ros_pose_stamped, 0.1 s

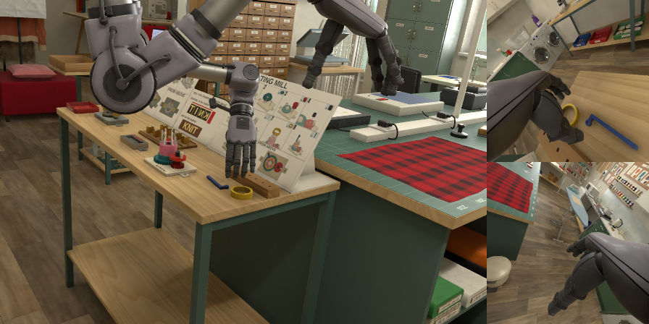R 429 -279 389, 1 0 -100, 100 -1 1, 96, tips 15 -12 123, 26 105 124, 5 106 125, -16 106 122, -40 102 103. L 331 187 69, -1 -1 -100, 10 100 -1, 74, tips 15 -2 124, 25 -91 125, 5 -92 125, -15 -92 122, -37 -91 108. Base. Camera 168 -951 496, 16 93 -33, 99 -13 9
right_pose: {position: {x: 0.4290, y: -0.2794, z: 0.3886}, orientation: {x: 0.709, y: 0.705, z: 0.003, w: 0.004}}
right_gripper: {position: 0.0960}
right_thumb: {thumb_x: 0.0150, thumb_y: -0.0121, thumb_z: 0.1231}
right_index: {index_x: 0.0259, index_y: 0.1055, index_z: 0.1244}
right_middle: {middle_x: 0.0050, middle_y: 0.1064, middle_z: 0.1253}
right_ring: {ring_x: -0.0161, ring_y: 0.1062, ring_z: 0.1217}
right_little: {little_x: -0.0397, little_y: 0.1020, little_z: 0.1032}
left_pose: {position: {x: 0.3314, y: 0.1869, z: 0.0693}, orientation: {x: -0.048, y: -0.999, z: 0.005, w: 0.005}}
left_gripper: {position: 0.0744}
left_thumb: {thumb_x: 0.0147, thumb_y: -0.0020, thumb_z: 0.1243}
left_index: {index_x: 0.0245, index_y: -0.0913, index_z: 0.1255}
left_middle: {middle_x: 0.0050, middle_y: -0.0915, middle_z: 0.1251}
left_ring: {ring_x: -0.0148, ring_y: -0.0917, ring_z: 0.1218}
left_little: {little_x: -0.0373, little_y: -0.0909, little_z: 0.1084}
base: {forward: 0.0000, left: 0.0000, turn_left: 0.000}

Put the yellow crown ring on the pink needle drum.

right_pose: {position: {x: 0.4291, y: -0.2793, z: 0.3886}, orientation: {x: 0.709, y: 0.705, z: 0.004, w: 0.004}}
right_thumb: {thumb_x: 0.0150, thumb_y: -0.0120, thumb_z: 0.1231}
right_index: {index_x: 0.0259, index_y: 0.1054, index_z: 0.1244}
right_ring: {ring_x: -0.0161, ring_y: 0.1062, ring_z: 0.1218}
left_pose: {position: {x: 0.3558, y: 0.1597, z: 0.0572}, orientation: {x: -0.007, y: -1.000, z: -0.004, w: -0.001}}
left_gripper: {position: 0.0747}
left_thumb: {thumb_x: 0.0146, thumb_y: -0.0018, thumb_z: 0.1242}
left_index: {index_x: 0.0246, index_y: -0.0910, index_z: 0.1255}
left_middle: {middle_x: 0.0050, middle_y: -0.0913, middle_z: 0.1251}
left_ring: {ring_x: -0.0150, ring_y: -0.0915, ring_z: 0.1218}
left_little: {little_x: -0.0372, little_y: -0.0909, little_z: 0.1085}
base: {forward: -0.0001, left: 0.0000, turn_left: 0.000}
